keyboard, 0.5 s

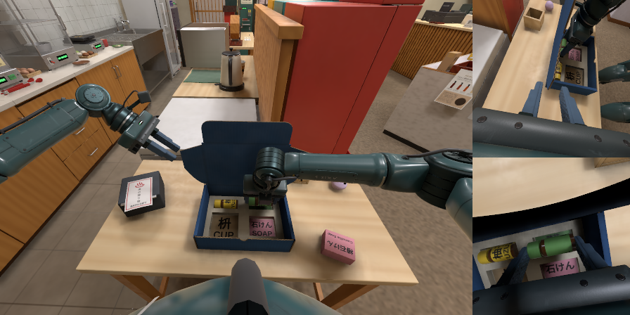R 76 478 343, 1 97 25, 100 0 -4, 75. L -176 327 393, 72 70 -3, -4 0 -100, 30. Base. Camera 537, 0 66 75, 100 0 0

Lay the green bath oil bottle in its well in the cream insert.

R> d3 f10 w1 x3
